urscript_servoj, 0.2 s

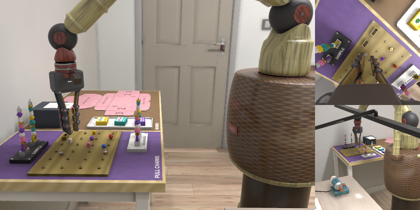R joints 5 45 27 61 0 46 57, 742 -67 59, -1 0 -100, -89 -46 1, 17. Torso joints 269. Base. Camera 661 808 368, -22 -94 -27, -97 22 1
servoj([0.0957, 0.7863, 0.4783, 1.0705, 0.0038, 0.8115, 0.9906])
rq_move(223)
set_torso([0.269])
set_base([0.000, 0.000, 0.0000])

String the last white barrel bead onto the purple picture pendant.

servoj([0.0962, 0.8100, 0.4770, 1.0519, 0.0037, 0.7966, 0.9890])
set_base([0.000, 0.000, 0.0001])
